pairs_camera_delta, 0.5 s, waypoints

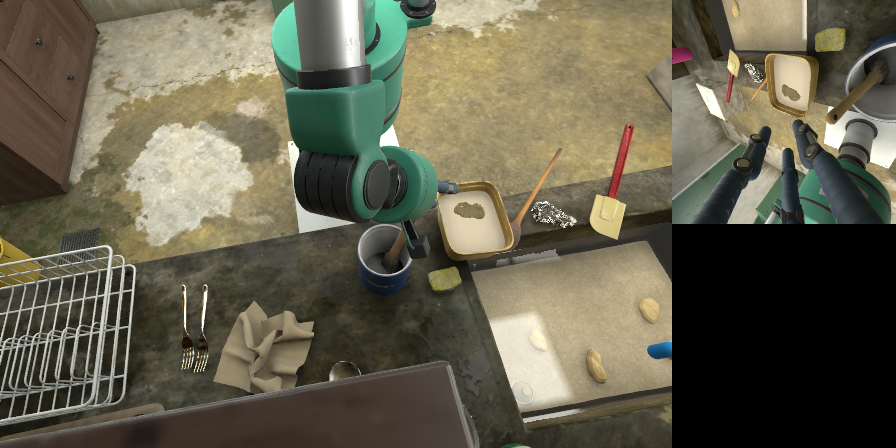R 174 -57 632, 57 -4 82, -38 88 30, 36. Camera 1615, -8 -44 -89

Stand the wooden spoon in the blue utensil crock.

position x=+162 y=-87 z=+64 rotation rx=-28.8 ry=-11.1 rz=-6.9
